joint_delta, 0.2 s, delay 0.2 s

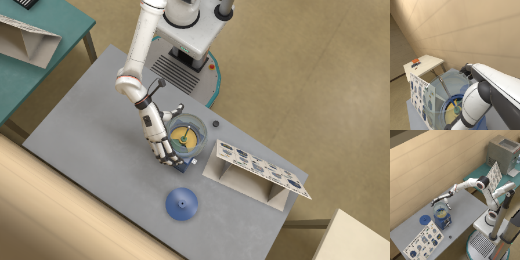R joints -9 25 113 67 62 -83, 551 321 1053, -39 67 -64, 87 50 0, 136, tips 18 -44 154, 30 175 158, 6 176 159, -18 176 153, -42 172 125. Torso joints 591. Base. Camera 903 396 2263, -31 -4 -95, -53 84 14

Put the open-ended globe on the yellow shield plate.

R495506503519498484500t503499499i500485512m500485512r500485513l502485513 B500500500
